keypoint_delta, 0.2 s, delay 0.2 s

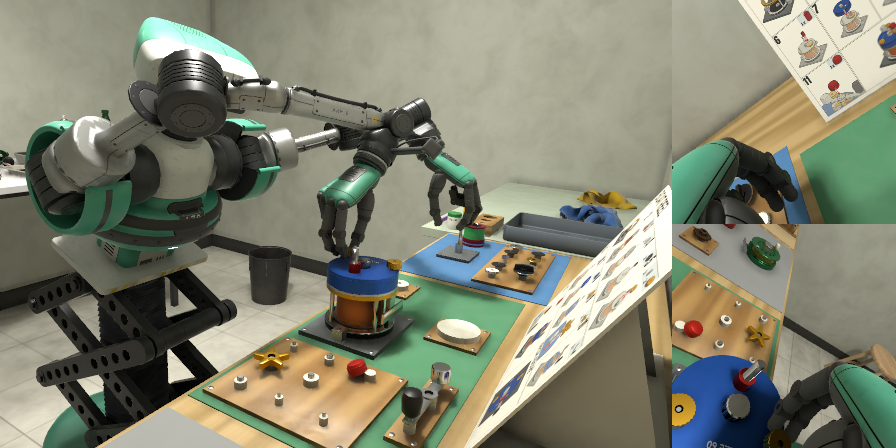R 31 239 770, -1 100 1, -71 0 -71, 16, tips 14 31 124, 24 62 125, 5 62 125, -10 43 56, -22 42 51. L 236 224 933, 0 100 0, -89 0 45, 29, tips 15 -24 124, 24 -69 125, 6 -69 125, -10 -40 66, -22 -40 59. Base. Camera 356, 1 25 97, 100 -5 0

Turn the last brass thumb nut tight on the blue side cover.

R500499498505500504495500497t501497500i500503500m500504500r500500500l501499501 L500500500496500502504500498t500501501i500500500m499500501r500500500l501500499 B500500500
